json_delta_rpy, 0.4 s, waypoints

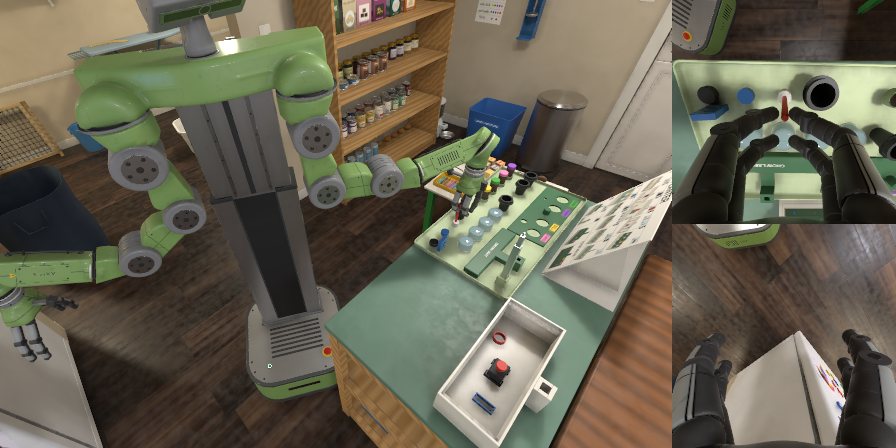R 188 -583 107, 0 0 -100, 100 -10 0, 126, tips 18 -74 147, 18 74 147, -18 74 147, -18 -74 147. L 55 685 97, 0 0 -100, -50 87 0, 10, tips 19 12 147, 18 -14 147, -18 -13 147, -18 13 147. Base. Camera 787 127 853, -72 11 -69, 22 97 -8

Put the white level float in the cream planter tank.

{"right": {"position": {"x": 0.2, "y": -0.4, "z": -0.4}, "rotation": {"roll": 0.1, "pitch": 0.2, "yaw": 0.6}, "middle": {"middle_x": 0.0, "middle_y": -0.1, "middle_z": 0.0}, "ring": {"ring_x": 0.0, "ring_y": 0.1, "ring_z": 0.0}}, "left": {"grip": 0.00, "thumb": {"thumb_x": 0.0, "thumb_y": -2.4, "thumb_z": 0.0}, "index": {"index_x": 0.0, "index_y": 2.6, "index_z": 0.0}, "middle": {"middle_x": 0.0, "middle_y": 9.1, "middle_z": 0.1}, "ring": {"ring_x": 0.0, "ring_y": -8.1, "ring_z": 0.0}}, "base": {"forward": 0.3, "left": -0.4, "turn_left": 0.0}}
